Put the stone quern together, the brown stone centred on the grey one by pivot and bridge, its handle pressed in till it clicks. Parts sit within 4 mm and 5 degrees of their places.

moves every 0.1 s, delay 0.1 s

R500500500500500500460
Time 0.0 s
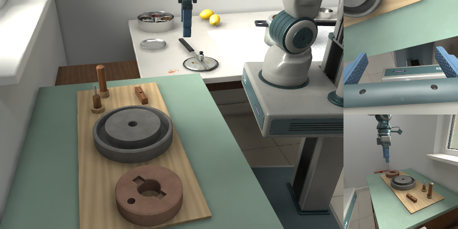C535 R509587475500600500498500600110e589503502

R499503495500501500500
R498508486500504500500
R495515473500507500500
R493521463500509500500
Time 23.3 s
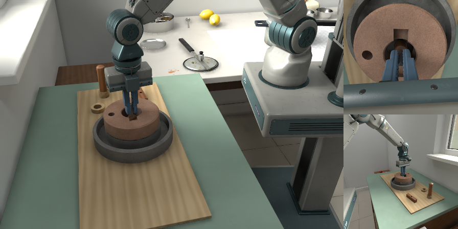C535 R473632438500600500593500536007e539526474

hold
R500501500500500500515
R500501500500500500514
hold
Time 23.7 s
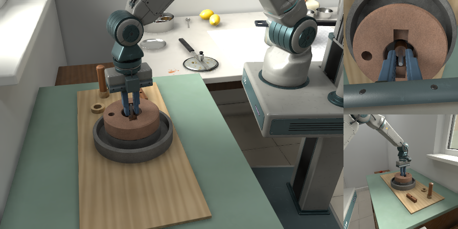C535 R473632438500600500593500536022e539526474

hold
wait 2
R500487500
R500473502
R500463508
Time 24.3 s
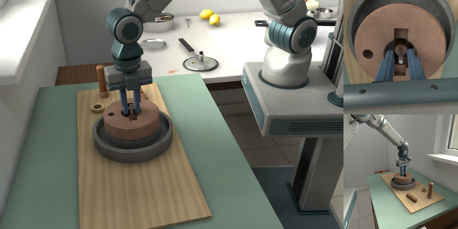C535 R473629438500600500593500536021e539526474

R501464517
R501482530
R501505541500499500500
R500521546
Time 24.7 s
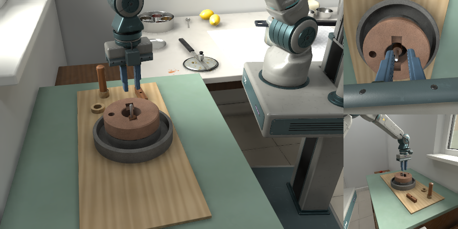C535 R473618447500600500593500536021e545520479

R501525546
R502525545
R501525545
R501525545
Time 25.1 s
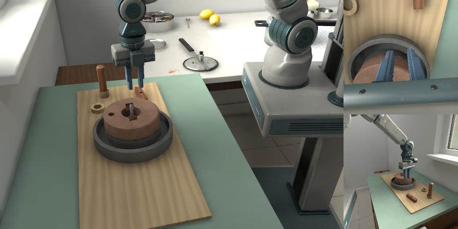C535 R473629467500600500593500537021e543519486

R501525545
R501524542500499499500
R501522538
R501516528
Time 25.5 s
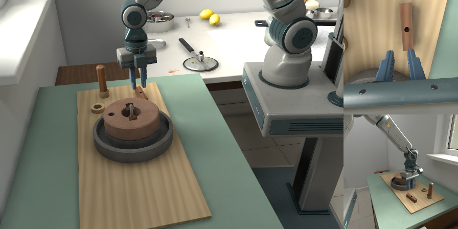C535 R473639486500600500593500537021e539521493

R501509518
R500504509
hold
R500500500
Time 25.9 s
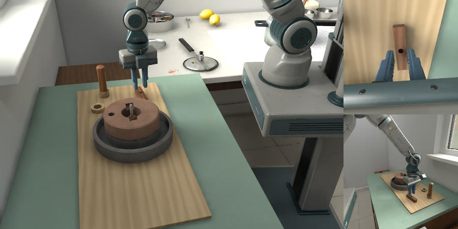C535 R473643492501600500593500538021e536522496

hold
hold
hold
R500500500500500500512
hold
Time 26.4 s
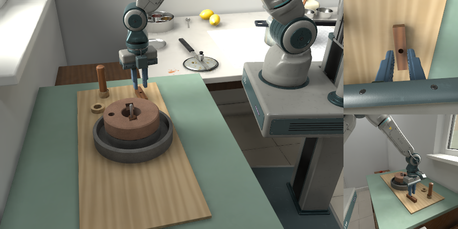C535 R474643492500600500593500538021e536522496

hold
hold
R500504500
R500511499
R501516499501500501500
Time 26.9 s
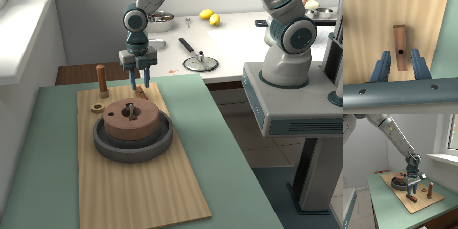C535 R474644492500600500593500537033e536522496

R501516499
R500512500500500500500
hold
R500501500
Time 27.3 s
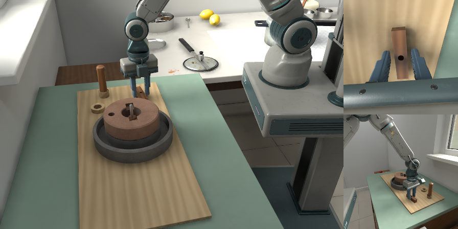C535 R474650492500600501593500537033e533525495

hold
hold
R500500500500500500467
hold
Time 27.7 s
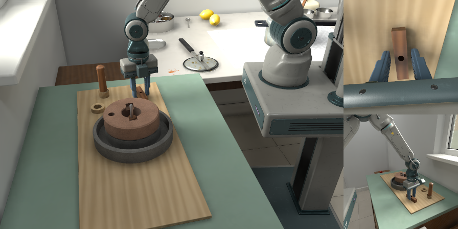C535 R474650492500600500593500537033e532525495

hold
hold
R500492500
R500478500e512490505
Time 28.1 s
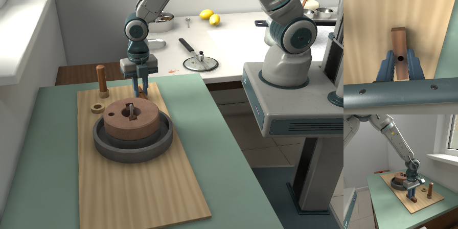C535 R474650492500600500593500537019e532525495

R500465495
R500457486500501500500
R500459472500502500500
R499468459500503500500
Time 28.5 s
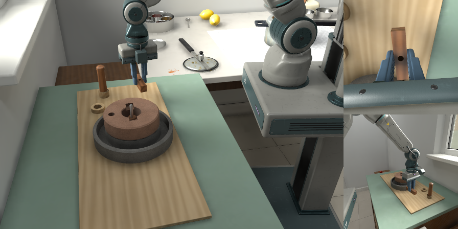C535 R474635488499600500593500537019e540520496

R499477452500504500500
R498481448500504500500
R499483447500504500500
R499484447499504500500
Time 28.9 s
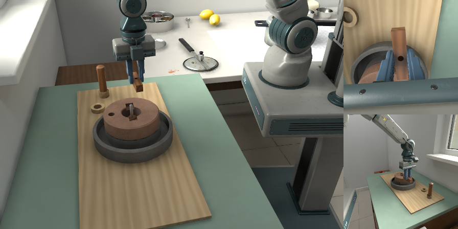C535 R473624467499600501595500531019e545518488

R499484447499504500500
R498483448500504500500
R499490456500503500500
R499501468499502500500
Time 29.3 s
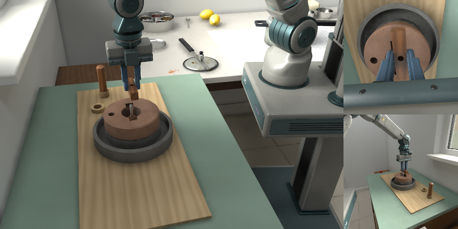C535 R473618444500600501597500526019e545520479

R499507482
hold
hold
hold
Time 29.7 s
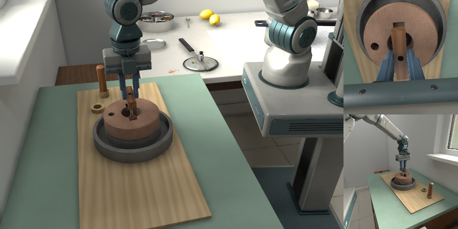C535 R473619438500600500597500524019e543522475

hold
R501502500
R501504501
R501506501
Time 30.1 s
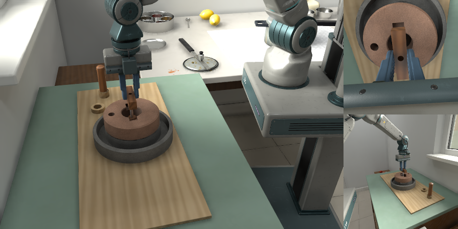C535 R473620438500600500597500524019e543522475

R500507501
R500509500
R499510500
R499511500
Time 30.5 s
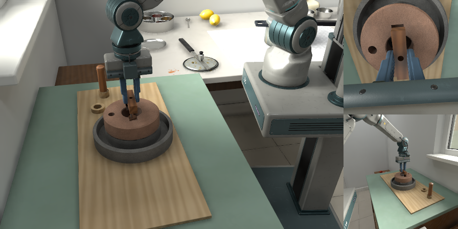C535 R473623438500600500597500524019e542523475

R499511500
R500509500
R500507500
hold
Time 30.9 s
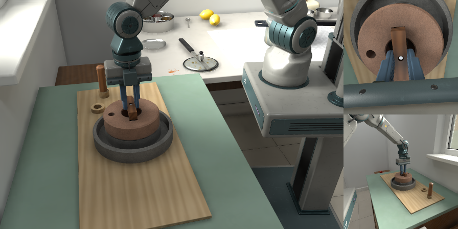C535 R473628438500600500597500524019e541524474

hold
hold
R500501500
R500503500
R500505500
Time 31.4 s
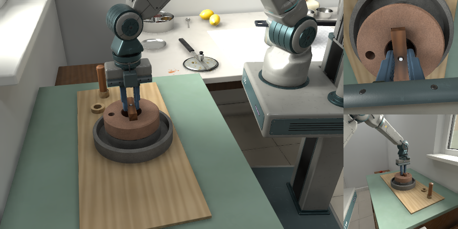C535 R473629438500600500597500524019e540525474

R500505500
R500503500
R500501500
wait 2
R500501500500500500525
